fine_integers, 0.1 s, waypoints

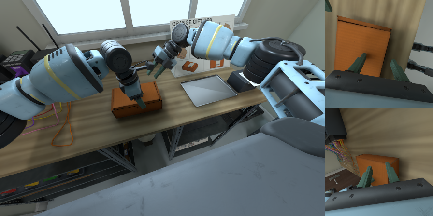R 649 -122 110, 5 65 -76, 7 -76 -64, 38. L 521 -36 85, 3 -22 -98, -100 6 -5, 70. Base. Head -18 53. Camera 187 -23 447, 57 -19 -80, -31 -95 0
64940,-12207,11044,-24384,-646,-961,3790,52149,-3601,8545,20577,-21905,2752,6972,0,0,0,-3145,9249

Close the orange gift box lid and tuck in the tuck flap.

59922,-17935,15044,-28426,-3839,-3094,3789,52149,-3601,7345,20212,-21432,1627,6949,56,86,-8,-2962,9215
